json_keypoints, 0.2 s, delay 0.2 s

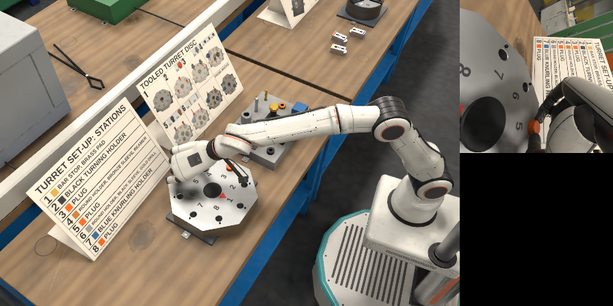R 804 292 68, 42 -34 -84, 64 77 1, 10, tips 24 44 154, 26 86 156, 9 64 89, -14 60 79, -31 60 72. Base. Camera 329 1000 1223, 25 -57 -78, -92 -40 -1
{"arm": {"points": [753.5, 333.1, 169.3, 794.1, 280.8, 68.1, 813.3, 303.7, 68.4], "thumb": [23.7, 43.9, 154.1], "index": [25.6, 86.0, 156.0], "middle": [9.2, 64.2, 89.0], "ring": [-14.0, 60.4, 79.3], "little": [-31.2, 59.6, 72.4]}, "base": [0.0, 0.0, 0.000]}

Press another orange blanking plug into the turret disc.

{"arm": {"points": [753.4, 332.5, 174.3, 797.0, 283.7, 73.2, 809.9, 299.1, 73.4], "thumb": [25.6, 53.4, 150.4], "index": [27.1, 76.5, 152.1], "middle": [9.2, 64.2, 88.9], "ring": [-14.2, 60.7, 78.9], "little": [-30.7, 59.6, 72.4]}, "base": [-0.2, -0.2, 0.000]}
